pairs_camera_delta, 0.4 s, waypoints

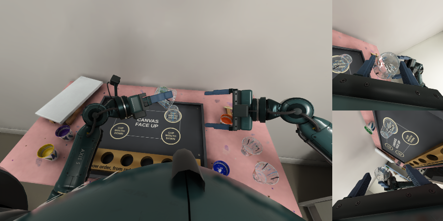R 140 -4 469, -83 -1 55, 4 100 8, 92. L -7 -48 472, 88 -28 38, 40 2 -92, 63. Base. Head 6 50. Camera 554, 0 -64 -77

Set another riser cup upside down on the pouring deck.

R: position x=+56 y=+39 z=+19 rotation rx=+8.0 ry=+12.9 rz=-23.7 grip=-3 | L: position x=-85 y=+6 z=+70 rotation rx=-2.8 ry=-24.2 rz=+10.1 grip=-1 | head pan=-0.1 tilt=-0.1
